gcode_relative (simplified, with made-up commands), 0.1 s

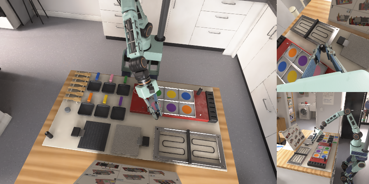R 635 151 140, 46 45 -76, 70 -71 0, 20. Base. Camera 1036 79 892, -57 -5 -82, -13 99 4

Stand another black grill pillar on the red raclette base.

G91 G1 X-8.6 Y26.2 Z-1.1 A0.2 B0.1 C3.1 S10.7
